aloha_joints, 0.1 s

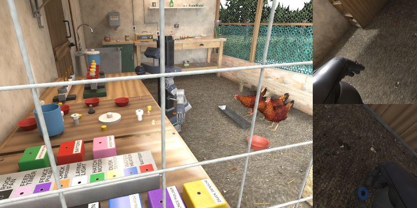R joints 92 28 -111 55 -8 -21 61, 404 -395 1, 0 0 -100, 90 -45 0, 22, tips 16 21 107, 17 72 108, 6 44 74, -10 40 66, -22 39 60. L joints 100 45 -48 109 38 -97 10, 321 551 435, 0 0 -100, -77 -64 0, 96, tips 15 12 123, 21 -106 124, 4 -106 125, -13 -107 122, -28 -104 102. Torso joints 29. Base. Camera 1544 1534 1221, -65 -66 -38, -71 71 -2
[1.748, 0.790, -0.838, 1.907, 0.667, -1.686, 0.167, 1.00, 0.015, 0.012, 0.123, 0.021, -0.106, 0.124, 0.004, -0.106, 0.125, -0.013, -0.107, 0.122, -0.028, -0.104, 0.102, 1.613, 0.494, -1.945, 0.966, -0.141, -0.359, 1.059, 0.23, 0.016, 0.021, 0.107, 0.017, 0.072, 0.108, 0.006, 0.044, 0.074, -0.010, 0.040, 0.066, -0.022, 0.039, 0.060, 0.029, 0.000, 0.000, 0.000]

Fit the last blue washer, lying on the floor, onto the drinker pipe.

[1.748, 0.790, -0.838, 1.907, 0.667, -1.686, 0.167, 1.00, 0.015, 0.012, 0.123, 0.021, -0.106, 0.124, 0.004, -0.106, 0.125, -0.013, -0.107, 0.122, -0.028, -0.104, 0.102, 1.609, 0.491, -1.939, 0.958, -0.146, -0.355, 1.060, 0.23, 0.016, 0.022, 0.106, 0.017, 0.073, 0.108, 0.006, 0.044, 0.074, -0.010, 0.041, 0.066, -0.021, 0.039, 0.060, 0.029, 0.000, 0.000, 0.000]
